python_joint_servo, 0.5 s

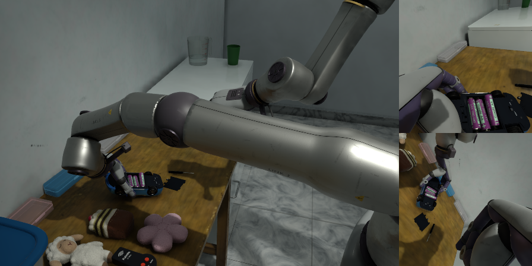R joints -44 53 115 -122 45 106, 506 157 215, 41 -29 -86, 77 61 16, 0, tips 23 48 88, 22 52 137, 6 36 99, -11 30 88. L joints 25 70 39 31 50 -48, 661 383 40, -8 -44 -89, -99 17 1, 65, tips 16 -5 137, 26 -87 138, 6 -86 137, -14 -80 134. Camera -81 667 612, 71 -52 -47, -59 -81 0
right.servo_j([-0.768, 0.928, 2.000, -2.131, 0.794, 1.842])
right.gripper.move(0.000)
right.move_thumb(0.023, 0.048, 0.088)
right.move_index(0.022, 0.052, 0.137)
right.move_middle(0.006, 0.036, 0.099)
right.move_ring(-0.011, 0.030, 0.088)
left.servo_j([0.444, 1.217, 0.685, 0.538, 0.866, -0.830])
left.gripper.move(0.065)
left.move_thumb(0.016, -0.005, 0.137)
left.move_index(0.026, -0.087, 0.138)
left.move_middle(0.006, -0.086, 0.137)
left.move_ring(-0.014, -0.080, 0.134)

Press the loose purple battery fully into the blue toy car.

right.move_index(0.023, 0.052, 0.137)
right.move_middle(0.005, 0.037, 0.099)
left.servo_j([0.448, 1.238, 0.651, 0.535, 0.876, -0.828])
left.gripper.move(0.051)
left.move_thumb(0.017, -0.020, 0.137)
left.move_index(0.025, -0.076, 0.136)
left.move_middle(0.005, -0.083, 0.136)
left.move_ring(-0.014, -0.080, 0.133)
